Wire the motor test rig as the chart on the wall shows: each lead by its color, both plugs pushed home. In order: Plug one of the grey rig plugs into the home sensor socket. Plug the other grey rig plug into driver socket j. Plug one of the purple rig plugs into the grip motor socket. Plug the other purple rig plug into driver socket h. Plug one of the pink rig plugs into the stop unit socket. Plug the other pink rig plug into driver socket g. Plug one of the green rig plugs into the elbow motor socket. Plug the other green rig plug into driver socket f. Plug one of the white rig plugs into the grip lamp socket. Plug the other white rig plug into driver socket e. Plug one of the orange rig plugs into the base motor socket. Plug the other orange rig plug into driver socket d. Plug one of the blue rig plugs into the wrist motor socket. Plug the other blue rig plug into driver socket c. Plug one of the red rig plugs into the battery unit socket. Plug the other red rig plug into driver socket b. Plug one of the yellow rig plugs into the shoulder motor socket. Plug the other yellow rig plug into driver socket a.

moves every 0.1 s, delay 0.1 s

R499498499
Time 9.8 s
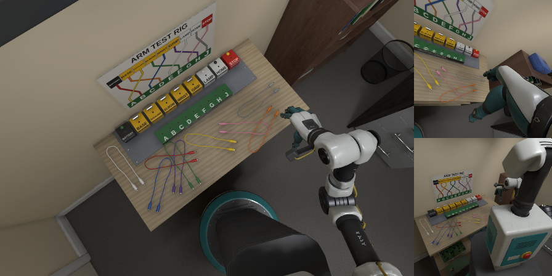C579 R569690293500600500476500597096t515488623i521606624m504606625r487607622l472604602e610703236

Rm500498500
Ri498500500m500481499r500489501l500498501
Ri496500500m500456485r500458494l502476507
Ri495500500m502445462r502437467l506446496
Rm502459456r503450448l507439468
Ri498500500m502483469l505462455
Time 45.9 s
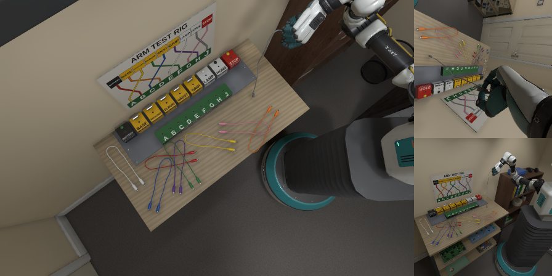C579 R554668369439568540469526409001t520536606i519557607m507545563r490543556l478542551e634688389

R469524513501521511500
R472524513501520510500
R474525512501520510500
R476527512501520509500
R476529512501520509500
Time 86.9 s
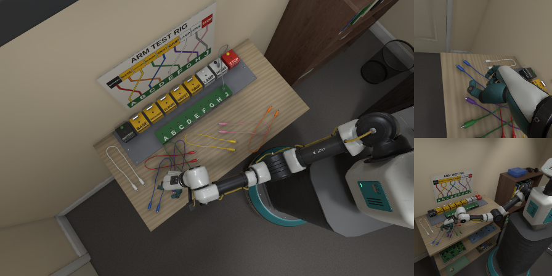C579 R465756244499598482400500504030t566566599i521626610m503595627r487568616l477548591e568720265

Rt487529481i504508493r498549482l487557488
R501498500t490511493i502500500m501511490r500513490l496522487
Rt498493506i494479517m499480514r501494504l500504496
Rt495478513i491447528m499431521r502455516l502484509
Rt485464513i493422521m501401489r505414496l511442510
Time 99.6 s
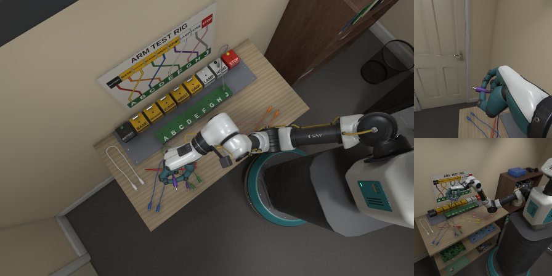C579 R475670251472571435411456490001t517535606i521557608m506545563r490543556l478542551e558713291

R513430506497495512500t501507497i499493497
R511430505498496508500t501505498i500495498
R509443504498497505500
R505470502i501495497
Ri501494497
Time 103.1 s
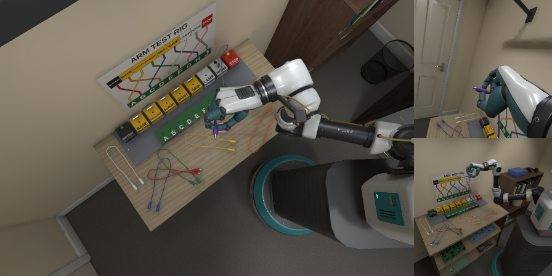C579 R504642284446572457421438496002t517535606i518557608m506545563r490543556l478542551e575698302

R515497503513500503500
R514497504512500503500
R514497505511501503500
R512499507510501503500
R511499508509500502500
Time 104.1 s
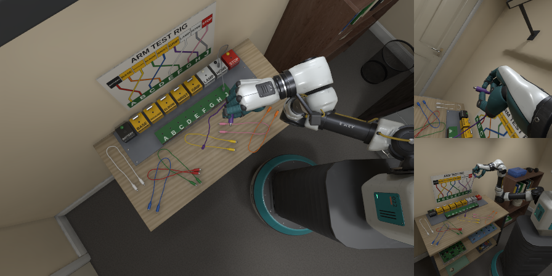C579 R512652295440577480426437479002t517535606i518557608m506545563r490543556l478542551e586705318

R490559528511499500500
R488556532515499500500t500505497
R486552535517500500500
R483550539519500499500t500506497
R482547541520500499500t500507497i501494497
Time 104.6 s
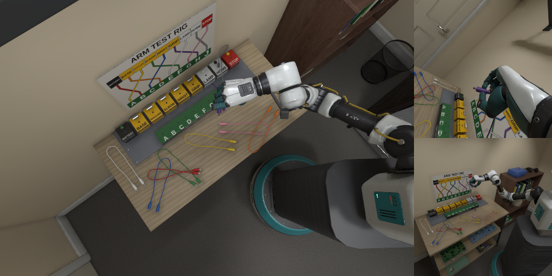C579 R505682313441581499425445463002t517535606i518557608m506545563r490543556l478542551e607712332

R481546543521500500500t501505498i501495498
R481544544522500500500t501506497i501494497
R480544544523500499500t501508497i501493497
R480543544524500499500t501509496i501492496
R480543544524500500500t502510495i502491495
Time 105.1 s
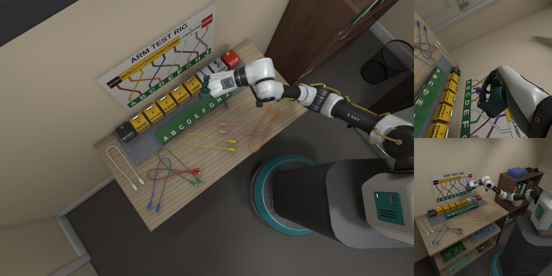C579 R495705338442576530425465444001t516535606i518557608m506545563r490543556l478542551e608716330

R480544544524500500500t502511494i502490494
R481546543523500500500
R481548541523500500500
R483552537522500500500
R485553531519500500500
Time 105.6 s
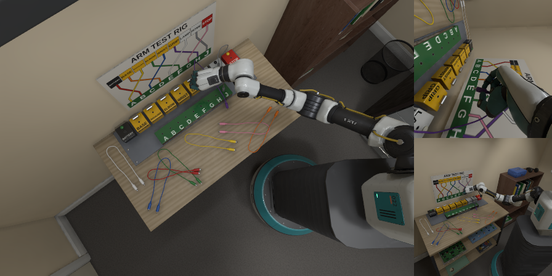C579 R485730361442559557425490434001t517535606i518557608m506545563r490543556l478542551e602718323

R490546521513500500500
R494535512507500500500
R498520505
R500509501
Rt501507496i501493496
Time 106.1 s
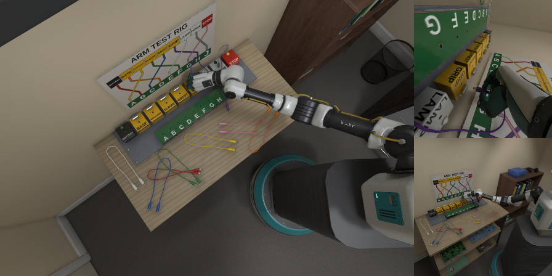C579 R481747369443552563425498434001t517535606i518557608m506545563r490543556l478542551e597717319

Rt501505498i501495498
hold
hold
R501507498500501502500i501495497
R502515497500502504500
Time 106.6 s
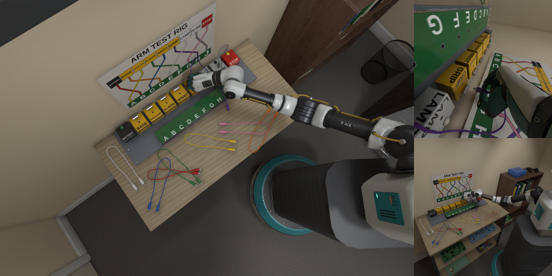C579 R481748369442551564425498434001t517535606i519557608m506545563r490543556l478542551e597717318

R502517497
R502510498500501502500
R501505499
R502505499
R501503499
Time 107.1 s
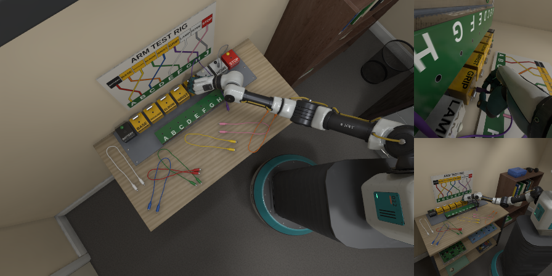C579 R481755368442550565424495435001t517535606i519557608m506545563r490543556l478542551e597718316

R501502499
R501502498
Rt501506497i501494497
Rt502507497i501493497
R502500499t502508496i501492496
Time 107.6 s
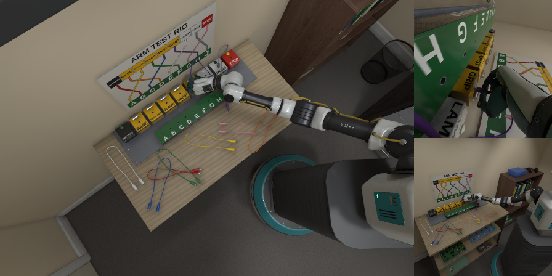C579 R481756368442549565424495435001t516535606i518557608m506545563r490543556l478542551e596717316

Rt503510495i502491495
Rt503511495i502490495
hold
Rt503512494i502489494
R502501499498500501500t504518489i504483489
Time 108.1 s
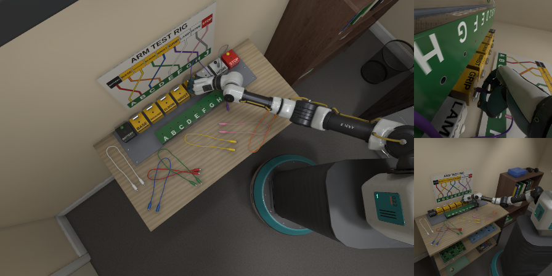C579 R481756368442549565424495435001t516535606i519557608m506545563r490543556l478542551e596717316

R503503500497500504500t504520488i504482488
R503505500496500504500t504521488
R503507499497500503500
R502509498498500502500t504520488i504481487
R503511498498500502500
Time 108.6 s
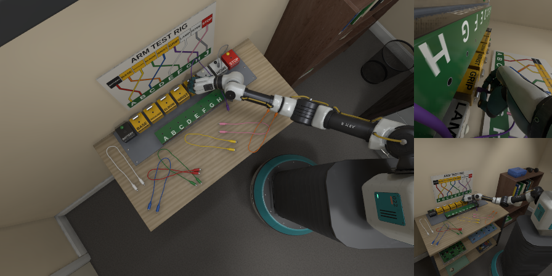C579 R481757369439549562424487436000t515536605i518557608m506545563r490543556l478542551e597717318

R503510498
R502508498
R502506498
R502504498501500497500
R502503498
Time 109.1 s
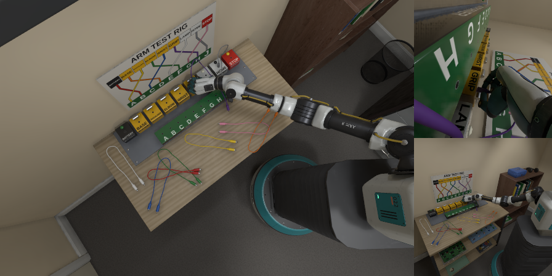C579 R481758369439549562424486436000t515536605i519557608m506545563r490543556l478542551e596716318

R502502498
hold
hold
R501500499t505517490i503483489
R502498498t502508496i501492496
R505496495t500499500i500501500
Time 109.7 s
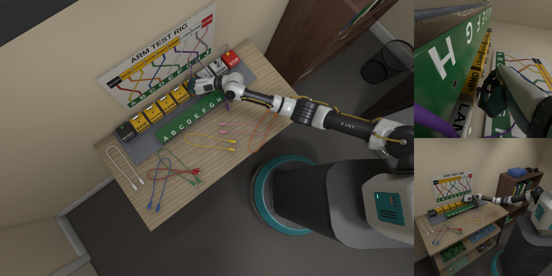C579 R481757369439549562424487436000t516536606i519557608m506545563r490543556l478542551e597717317

R510494490t500497500i500503500
R515487484t500495500i500505500
R519480480t500493501i499508499m500499504r500498503l500499503
R523475481499501499500t501496500i499506500m500498507r500499503
R526474483497502497500i499503500m500498507r500498506l501498506
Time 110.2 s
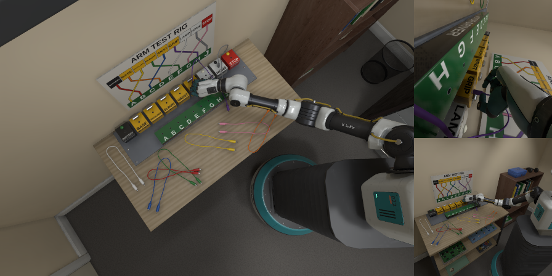C579 R487753363440550562424488436010t515529606i518564607m506544565r490542558l478541552e609726318

R528476487493506495500t502500500m500500506l501499504
R529482491489509492500m500501504l500500503
R533488494484512489500m500501503r500500502l500500502
R535494496482514487500r500500502
R536501497480516486500m500500501r500500502
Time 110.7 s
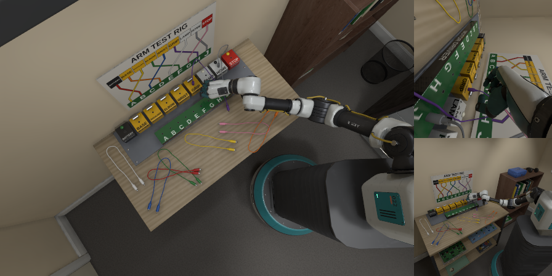C579 R503745357456568559414488450011t517528606i517566608m506544573r490541563l478540558e621726325

R535509496480516486500m500500501r500500502l501500501
R534519494480515486500
R532527491481514486500r500499501
R525529488486511489500l500499501
R516525488492507494500
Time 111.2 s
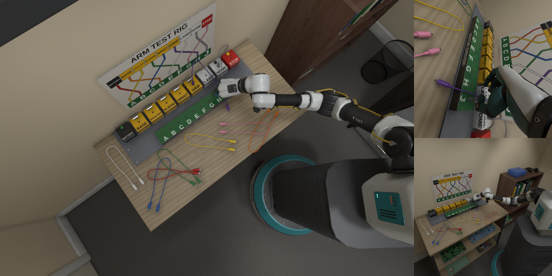C579 R521755354488591539403497477011t517529606i517566608m506543574r490540566l479540559e627725330

R509517490
R504508494499501499500
hold
R501500499
hold
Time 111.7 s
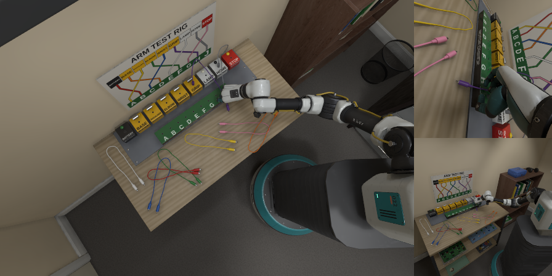C579 R524762350493593535402500481011t517529606i517566608m506543574r490540566l478539560e629727328

hold
hold
R502501496495501499500
R503504493490503498500
R504505492487504498500
R505505491487504498500
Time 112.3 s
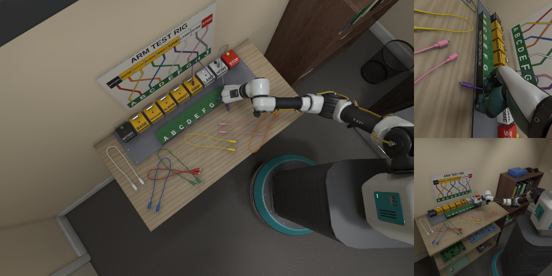C579 R525764348496597524401500484011t517529606i517566608m506543574r490540566l478539560e629726329

R505506491486504498500
R505507491487504498500
R504511492492502499500
R505515494497501500500
R507513496
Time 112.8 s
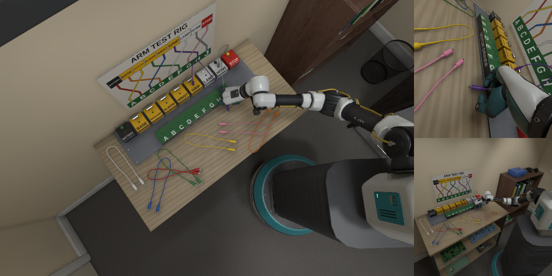C579 R527770344499600508401500489011t517529606i517566608m506543574r490540566l478539560e630726330

R508506498
R506506499
R502507500
R501507500
Rt500505500i500495500
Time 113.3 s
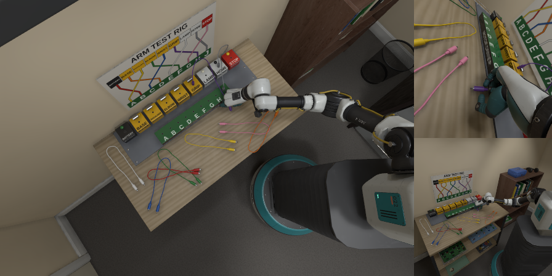C579 R528771343497600509401498489011t517529606i517566608m506543574r490540566l478539560e632727329

hold
Ri501495500
Ri501495500
Rt500501500i501495500
Rt500498500i500499500
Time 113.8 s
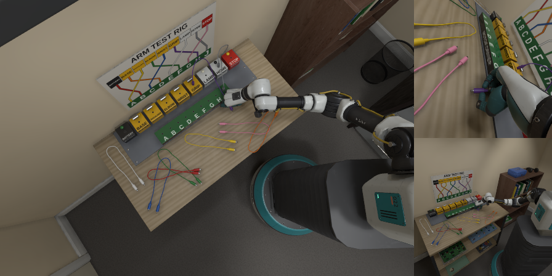C579 R528771343497600509401498489003t517533607i519559608m506543574r490540565l478539560e632727329

Rt501503498i501495498m500500499r500501500l501501499
Rt501508496i501492495m500500497r500501498l501500497
Rt501511495i502489494r500500497l501500497
Rt501511495i502489494m500500497r500500497l501500497
R503504500m500500497r500500497l501500497
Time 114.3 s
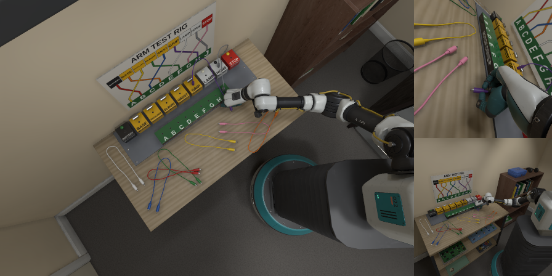C579 R528771343497600509401498489001t518534606i519558608m506544571r490540563l479539557e632727329

R503499500m500500497r500500497
R502491500i502489494m500500497r500500497l500500498
R501481500m500500497r500501497l500500498
R500474499t500509495i501490495m500500497l500501498
R501475498t500506497i500494497m500500497r500501498l500501498
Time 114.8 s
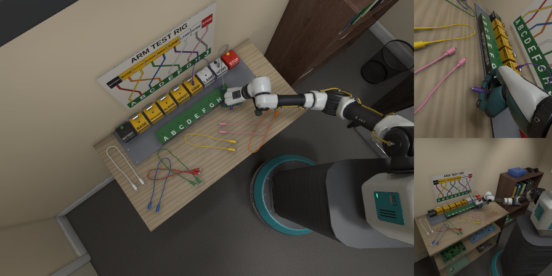C579 R529766344499600508401500489001t518534606i520557608m506544566r490540558l479539553e632724333

R501482499t500505497i500495497m500500497r500501498
R501491499m500501498l500501499
Rt500505498r500501499
R500498499i500495497m500501499r500501499l500501499
hold
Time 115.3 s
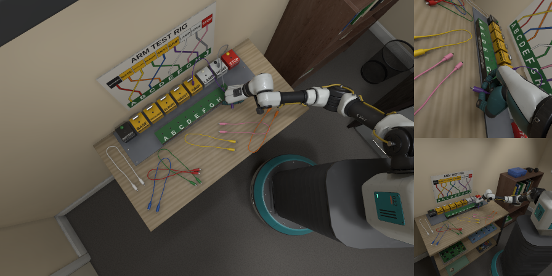C579 R529762343499600508401500489002t518534606i519557608m506545563r490542556l478541551e632722335

hold
Rr499501499
R501498499
R506495499496500500500
R512492498490500499500
R518494497484500498500t500506497i501494497r500501500
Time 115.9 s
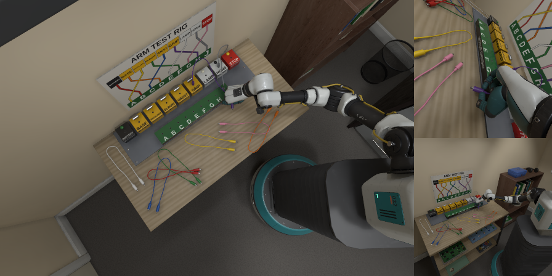C579 R530761343499600504401500489002t518534607i518557608m506545563r490543556l478541551e635718339

R521497495480500498500
R522501495478500497500t500507497
R521503495478500497500t500508496i501492496
R517504496482501498500t501509495i502491495
R513504497487501499500t501510494
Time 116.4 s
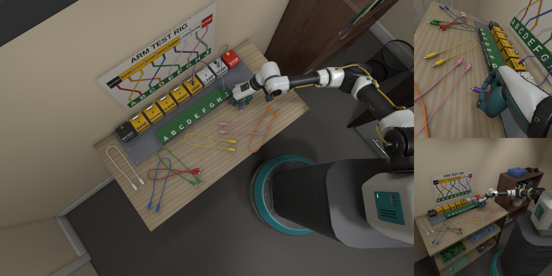C579 R540761340504595470401500489002t518534607i518557608m506545563r490543556l478541551e642702351

R508505498492500499500t501510495i502490495
R505504499495500500500t500506497i501493497
R502502498498500500500i501494497
hold
hold
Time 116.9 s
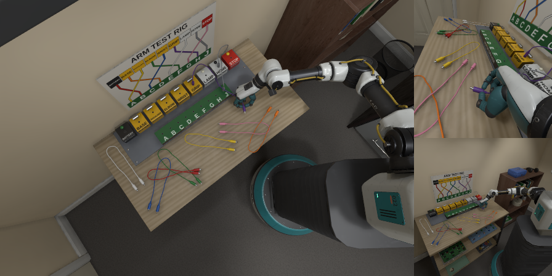C579 R543764339504592460401500490002t518534606i519557609m506545563r490543556l478541551e643700352

R501498499
hold
R501504500
R500515500
R500522499500499499500
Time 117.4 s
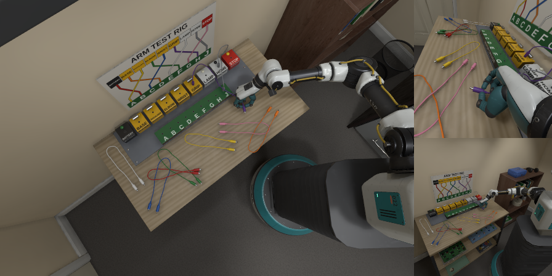C579 R543765339504592460401500490002t518534606i519557609m506545563r490543556l478541551e643703350

R501519498
R501512499500500500500
R501507499
R500504499t500505498m500500501r500500501l500500501
Rt500501499i500500498m500499504r500498504l500500503
